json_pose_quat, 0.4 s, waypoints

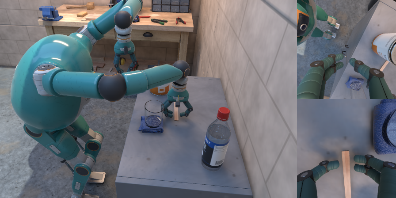R 599 -164 10, 0 -1 -100, -100 -2 0, 31, tips 0 -24 129, 12 23 131, -12 24 131. L 350 -36 155, -1 -1 -100, 94 35 -1, 13, tips 0 16 146, 12 -15 146, -12 -15 147. Camera 554 -989 683, -8 81 -58, 99 10 1
{"right": {"position": [0.599, -0.164, 0.010], "rotation": [0.002, 0.715, -0.699, 0.004], "gripper": 0.031, "thumb": [0.000, -0.024, 0.129], "index": [0.012, 0.023, 0.131], "middle": [-0.012, 0.024, 0.131]}, "left": {"position": [0.350, -0.036, 0.155], "rotation": [0.002, 0.569, 0.822, -0.007], "gripper": 0.013, "thumb": [0.000, 0.016, 0.146], "index": [0.012, -0.015, 0.146], "middle": [-0.012, -0.015, 0.147]}}

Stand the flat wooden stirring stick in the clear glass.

{"right": {"position": [0.598, -0.164, -0.005], "rotation": [0.002, 0.714, -0.700, 0.004], "index": [0.012, 0.023, 0.130], "middle": [-0.012, 0.023, 0.131]}, "left": {"position": [0.351, -0.036, 0.155], "gripper": 0.014}}
